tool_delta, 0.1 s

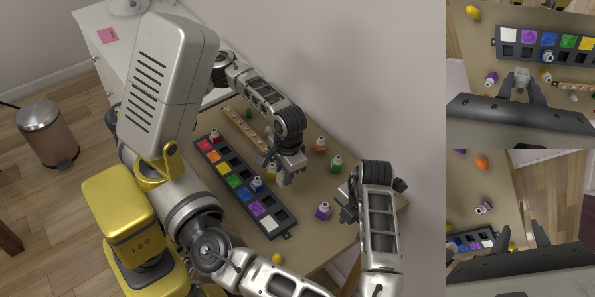R 255 816 432, 0 100 1, 54 1 -84, 44. L 112 821 593, 0 100 0, -42 -1 91, 29. Base. Camera 962, -5 76 65, 100 6 0

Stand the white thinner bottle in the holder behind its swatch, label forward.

R512548509499500500500 L521463527501500488495 B500500500
